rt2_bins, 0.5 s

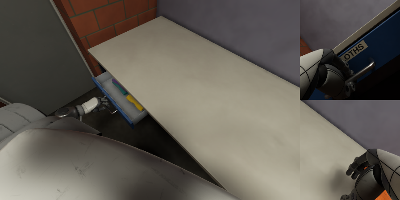R 372 -590 1003, 0 0 -100, 91 -41 0, 46, tips 14 20 134, 25 82 135, 6 82 135, -11 82 131. L 353 449 720, 49 -21 -85, -78 34 -53, 0, tips 18 -46 132, 25 -57 134, 6 -55 133, -11 -56 131. Base. Head 25 58. Camera 113 29 1431, 48 22 -85, 42 -91 0

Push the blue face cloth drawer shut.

0 128 128 128 128 128 128 144 128 128 128 128 128 128 128 128 128 128 128 128 155 116 128 128 128 128 255 128 128 128 128 128 128 128 128 128 128 128 128 128 128 128 128 128
